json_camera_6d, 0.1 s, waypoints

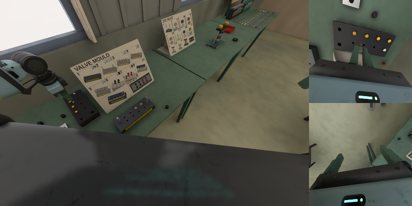R 421 -42 239, 0 56 83, -99 -9 6, 110. L -462 -29 554, -1 57 82, -69 -60 40, 13. Base. Head 6 55. Camera 575, 0 -57 -82
{"right": {"position": [0.421, -0.042, 0.239], "rotation": [-0.111, 0.820, -0.561, -0.994, -0.092, 0.063], "gripper": 0.110}, "left": {"position": [-0.462, -0.029, 0.554], "rotation": [-0.722, 0.566, -0.398, -0.692, -0.599, 0.403], "gripper": 0.013}, "base": [0.000, 0.000, 0.000], "head": [0.111, 0.968]}

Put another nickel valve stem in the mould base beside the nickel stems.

{"right": {"position": [0.421, -0.043, 0.241], "rotation": [-0.113, 0.819, -0.563, -0.994, -0.094, 0.063], "gripper": 0.110}, "left": {"position": [-0.382, 0.004, 0.532], "rotation": [-0.726, 0.560, -0.399, -0.687, -0.598, 0.412], "gripper": 0.000}, "base": [0.000, 0.000, 0.000], "head": [0.111, 0.968]}
